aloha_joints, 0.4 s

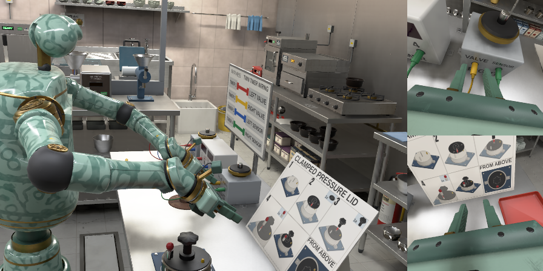R joints 115 87 -123 115 48 -38 -112, 537 -441 192, 83 1 -56, 1 -100 -1, 34. L joints 73 19 -92 84 34 -77 -71, 640 67 73, 82 0 -58, 0 -100 1, 34. Torso joints 352. Base. Camera 154 -1380 708, 28 91 -29, 96 -27 7
[1.279, 0.334, -1.612, 1.472, 0.601, -1.343, -1.240, 0.31, 2.001, 1.510, -2.146, 2.007, 0.841, -0.663, -1.949, 0.31, 0.352, 0.000, 0.000, 0.000]

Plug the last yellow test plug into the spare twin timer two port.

[1.335, 0.423, -1.551, 1.786, 0.770, -1.642, -1.143, 0.31, 2.000, 1.509, -2.147, 2.006, 0.839, -0.663, -1.947, 0.31, 0.352, 0.000, 0.000, 0.000]
